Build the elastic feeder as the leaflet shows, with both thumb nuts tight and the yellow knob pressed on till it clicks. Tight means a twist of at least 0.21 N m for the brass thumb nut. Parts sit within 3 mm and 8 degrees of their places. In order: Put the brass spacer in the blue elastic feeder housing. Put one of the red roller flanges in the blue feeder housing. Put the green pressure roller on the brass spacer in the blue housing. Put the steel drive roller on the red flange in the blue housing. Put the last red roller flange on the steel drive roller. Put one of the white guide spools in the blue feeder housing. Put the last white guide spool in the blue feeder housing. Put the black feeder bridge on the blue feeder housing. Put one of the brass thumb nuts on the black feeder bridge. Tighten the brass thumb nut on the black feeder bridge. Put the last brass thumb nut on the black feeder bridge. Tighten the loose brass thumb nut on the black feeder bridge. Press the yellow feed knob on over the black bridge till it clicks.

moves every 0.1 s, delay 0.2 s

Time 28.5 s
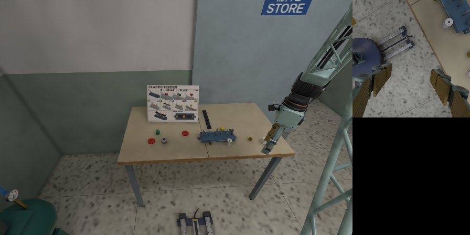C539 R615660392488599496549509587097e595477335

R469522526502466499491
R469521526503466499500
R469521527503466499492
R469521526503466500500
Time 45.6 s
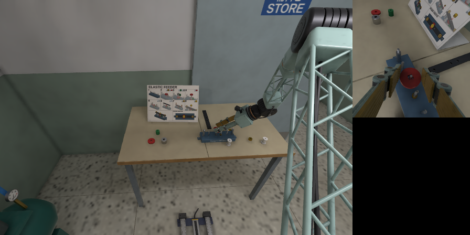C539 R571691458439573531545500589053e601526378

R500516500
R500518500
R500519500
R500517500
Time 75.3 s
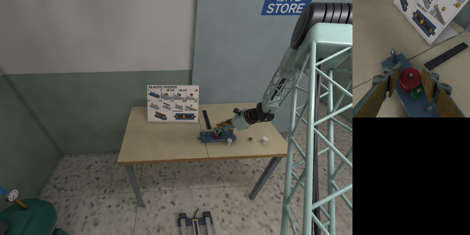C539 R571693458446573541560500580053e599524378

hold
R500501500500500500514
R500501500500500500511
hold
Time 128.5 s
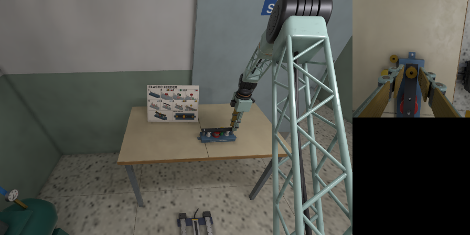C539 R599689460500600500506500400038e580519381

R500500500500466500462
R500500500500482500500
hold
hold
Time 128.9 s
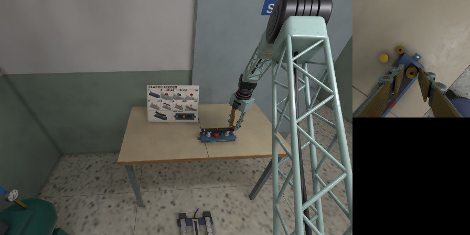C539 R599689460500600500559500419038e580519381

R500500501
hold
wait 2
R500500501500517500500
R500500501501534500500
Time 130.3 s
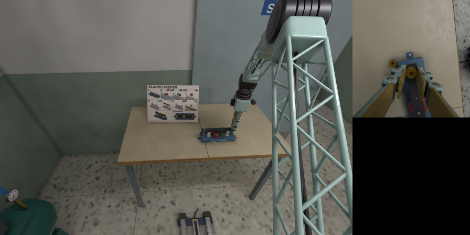C539 R599689460500600500467500406027e580519381

R500500500500542500500
R500500500500542500500
R500500500500542500500
R499500500500542500500
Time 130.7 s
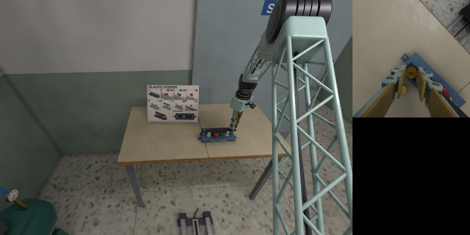C539 R599689460500600500418500443027e580519381

R499500500500542500500
R499500500500542500500
R499500500500542500500
R499500500500541500500
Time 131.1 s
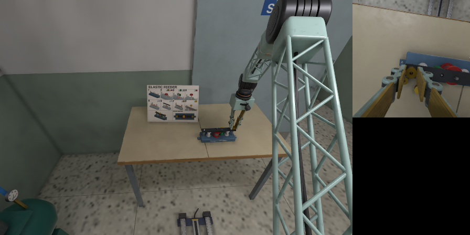C539 R599689460500600500400500501027e580519381

R499500500500542500500
R499500500500542500500
R499500500500542500500
R499500500500541500500
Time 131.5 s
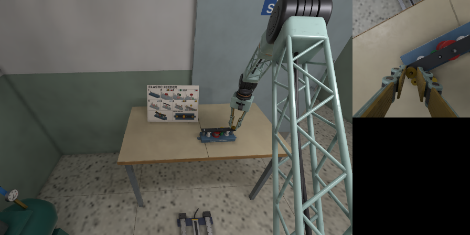C539 R600689460500600500424500565027e580519381

R498500500500542500500
R498501500500542500500
R498501500500542500500
R498501500500542500500
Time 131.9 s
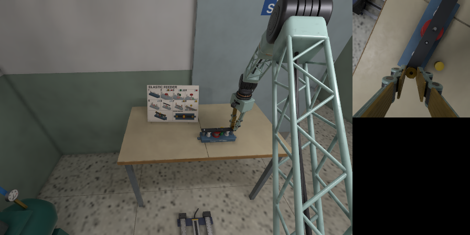C539 R600689460500600500476500597027e580519381

R498501501500541500500
R498501501500541501500
R498501501501542501500
R499501501501542501500
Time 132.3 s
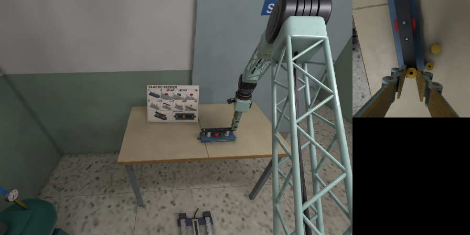C539 R600689460501600500529500596027e580519381

R499501501500541500500
R499501501501542500500
R498501501501542500500
R499501501501542500500
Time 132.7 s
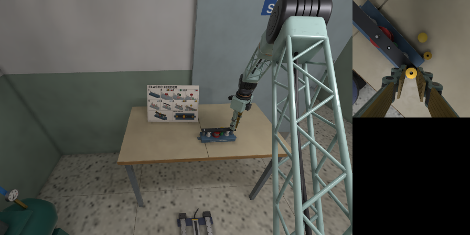C539 R600689460500600500579500561027e580519381

R499501501500539500500
R499501501500525500500
hold
hold
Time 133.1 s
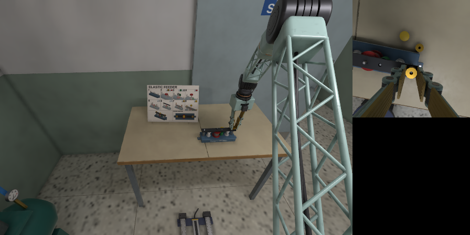C539 R599689460500600500600500505027e580519381

hold
R500500500500500500500
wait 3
R500500500500500500515
R500500500500500500511
hold
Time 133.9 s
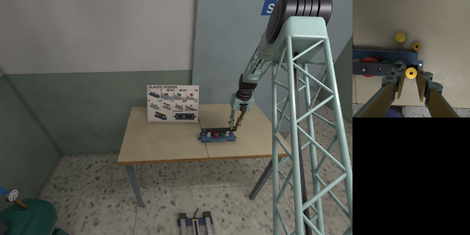C539 R599689460500600500600500497027e580519381

hold
hold
hold
R500500500500494500500
R499500501501479500500
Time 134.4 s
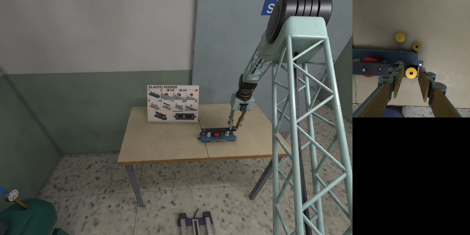C539 R599689460500600500600500497038e580519381

R499500501501467500500
R499500501500462500500
R500500501500460500500
R500501500500459500500
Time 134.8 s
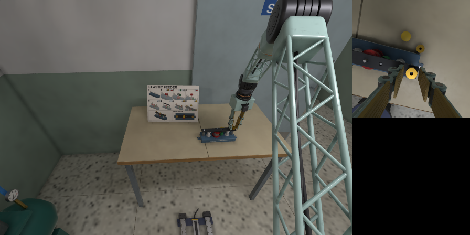C539 R599689460500600500597500523038e580519381

R500500499500458500500
R500500500500458500500
R500500500500459500500
R500500500500459500500
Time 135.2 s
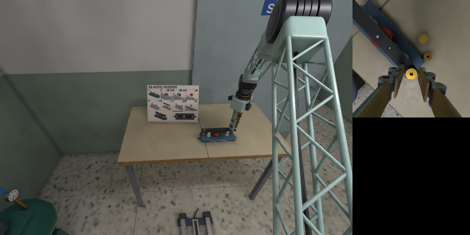C539 R599689460500600500567500574038e580519381

R500500500500458500500
R500500500500458500500
R500500500500459500500
R500500500500459500500
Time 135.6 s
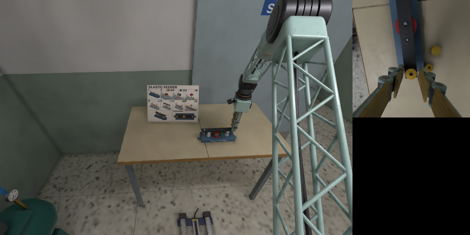C539 R599689460500600500512500599038e580519381

R500500500500458500500
R500500500500458500500
R500500500500459500500
R501500500500459499500
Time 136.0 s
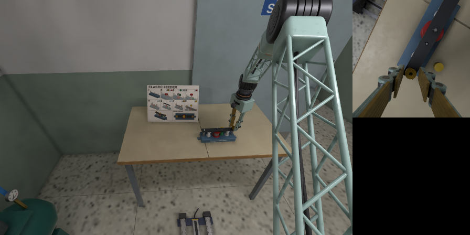C539 R599689460500600500452500588038e580519381

R501500500500458499500
R500500500500458500500
R500500500499459500500
R500500500499459500500
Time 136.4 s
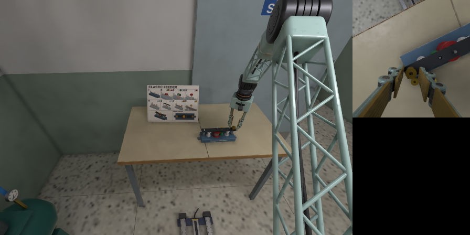C539 R599689460500600500410500544038e580519381

R499500500500459500500
R500500500500459500500
R500500500500458500500
R500500501500458500500
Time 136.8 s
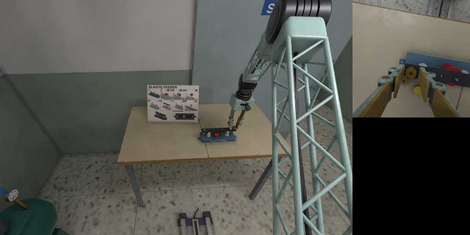C539 R599689460500600500401500484038e580519381

R500500500500459500500
R500500500500459500500
R500500500500458500500
R500500500500458500500
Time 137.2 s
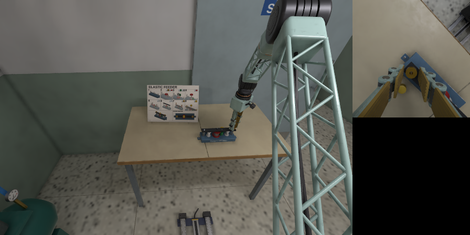C539 R599689460500600500429500430038e580519381

R500500500500459500500
R500500500500459500500
R500500500500458500500
R500500500500458500500
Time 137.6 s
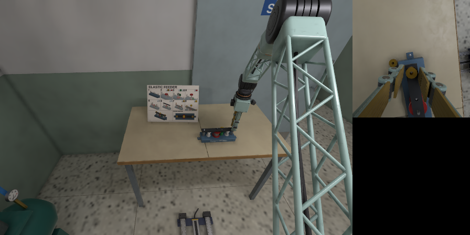C539 R599689460500600500483500402038e580519381

R500500500500459500500
R500500500500462500462
R500500500500476500500
R500500500500491500500
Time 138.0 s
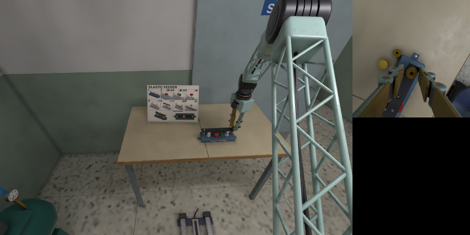C539 R599689460500600500543500410038e580519381

hold
hold
hold
hold
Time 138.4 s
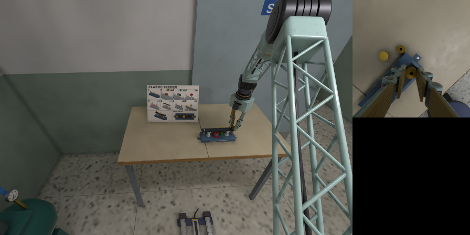C539 R599689460500600500562500421026e580519381

hold
R499500501500517500500
R499500501500535500500
R499500501500542500500
R500500501500542500500
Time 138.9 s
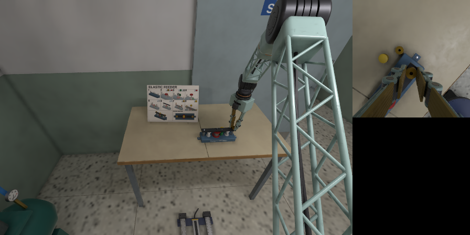C539 R599689460500600500548500412026e580519381

R500500500500543500500
R499500500500543500500
R499500501500542500500
R499500501501542500500
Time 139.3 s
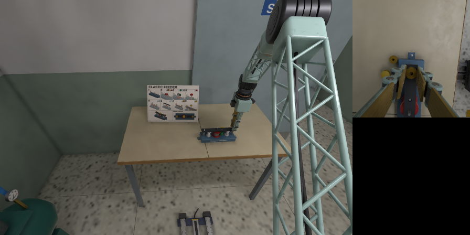C539 R599689460500600500481500402026e580519381

R499500500501543500500
R499500500500543500500
R499500500500542500500
R499500500501542500500
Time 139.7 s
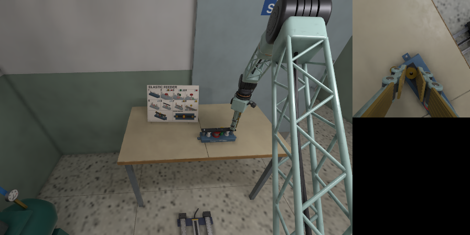C539 R599689460500600500433500426026e580519381

R499500500500542500500
R499500500500543500500
R499500500500543500500
R499500500500542500500
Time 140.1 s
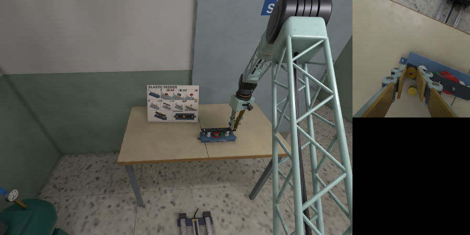C539 R599689460500600500402500478026e580520381

R499500500500542500500
R499500500500542500500
R499500500500542500500
R499500500500543500500
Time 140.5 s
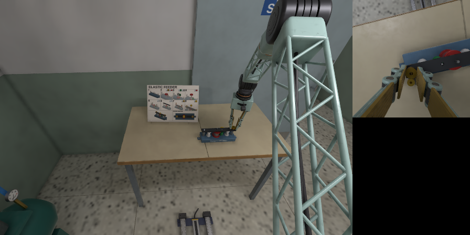C539 R599689460500600500408500538026e580520381

R499500500500543500500
R499500500500542500500
R499500500500542500500
R499500500500543500500
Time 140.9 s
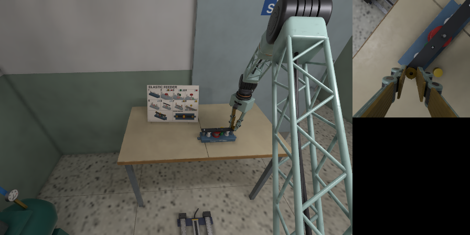C539 R599689460500600500447500585026e580520381

R499500500500543500500
R499500501500542500500
R499500501500542500500
R499500501500542500500
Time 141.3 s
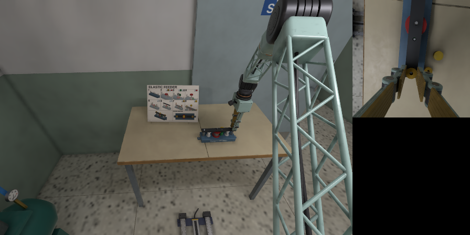C539 R599689460500600500514500599026e580519381

R499500501500543500500
R499500501500542500500
R499500501500542500500
R499500501500542500500
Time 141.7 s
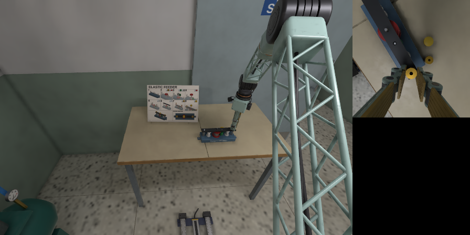C539 R599689460500600500563500578026e580519381

R499500501500543500500
R499500501500543500500
R499500501500540500500
R499500501500525500500
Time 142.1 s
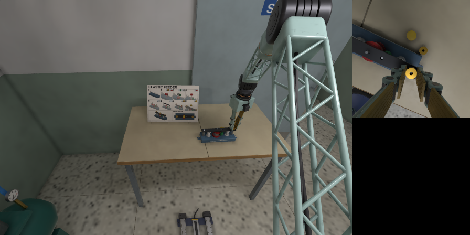C539 R599689460500600500596500527026e580520381

hold
hold
hold
R500500500
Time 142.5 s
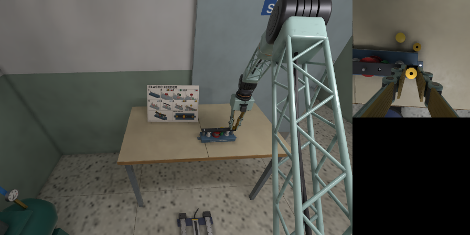C539 R600689460500600500600500498026e580520381

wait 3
R500500500500500500514
R500500500500500500511
hold
hold
R500500500500494500500
R499500500500478500500
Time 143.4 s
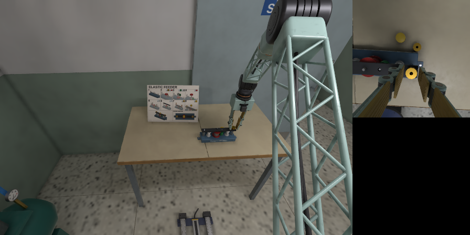C539 R599689460500600500600500498037e580520381

R499500501500465500500
R499500501500459500500
R500500500500458500500
R500500500500458500500
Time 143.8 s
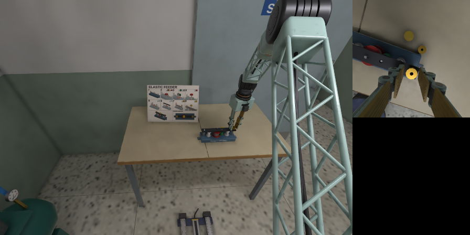C539 R599689460500600500594500533037e580520381

R500500500500458500500
R500501500500459500500
R500500500500459500500
R500500500500459500500
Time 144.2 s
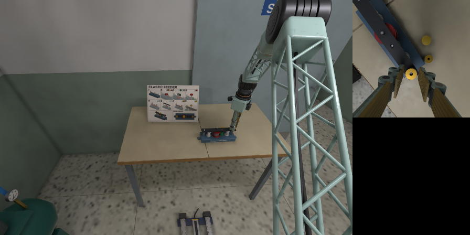C539 R599689460500600500557500582037e580519381

R500500500500458500500
R500500500500458500500
R500500500500458500500
R500500500500459500500
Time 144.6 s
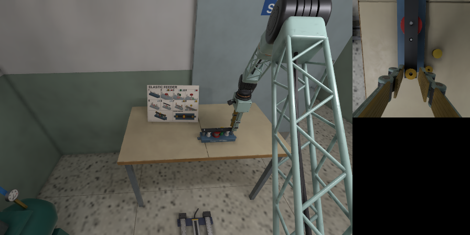C539 R599690460500600500499500600037e580519381

R500500500500459500500
R500500500500458500500
R500500500500459500500
R500500500499459500500
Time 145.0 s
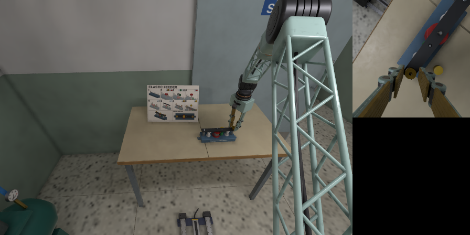C539 R599690460500600500442500581037e580519381

R500500500499459500500
R500500500500458500500
R500500500500458500500
R500500500500458500500
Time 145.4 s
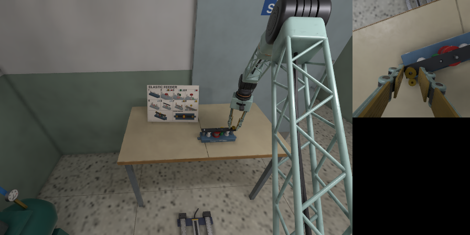C539 R599690460500600500403500525037e580520381

R500500500500459500500
R500500500500459500500
R500500500500459500500
R500500500500459500500
